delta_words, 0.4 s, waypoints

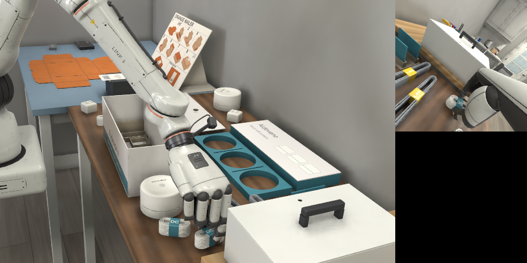R 56 612 845, 7 99 -11, 54 -13 -83, 12, tips 21 42 176, 22 89 178, 9 61 92, -14 58 81, -30 58 73. Base. Camera 655, 2 41 91, 100 -5 0

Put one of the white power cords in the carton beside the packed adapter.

R left 12 up 69 away 27 cw 1 close 12t501512497i501489497m500502498r499502498l500501498 B500500500
